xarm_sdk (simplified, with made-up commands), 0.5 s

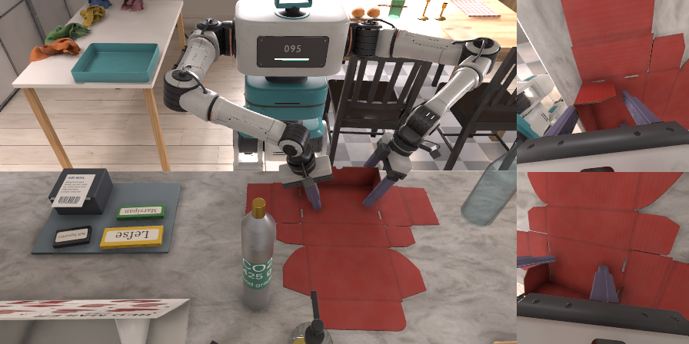R 467 64 16, -5 33 -94, -5 -94 -33, 0. L 423 209 30, -1 -32 -95, 100 -5 0, 92. Base. Camera 1107 -127 776, -71 3 -70, 2 100 2
right.set_servo_cartesian([466.7, 63.8, 15.5, -160.8, 3.4, -1.9])
right.set_gripper_position(0)
left.set_servo_cartesian([423.0, 208.9, 30.1, 180.0, 18.8, 87.3])
left.set_gripper_position(610)
base.move(0.0, 0.0, 0.0)

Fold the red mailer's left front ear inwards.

right.set_servo_cartesian([496.2, 37.8, 24.6, -167.3, 0.6, -2.6])
left.set_servo_cartesian([441.5, 280.5, 33.9, 180.0, 9.0, 87.3])
left.set_gripper_position(344)
base.move(0.0, 0.1, 0.0)
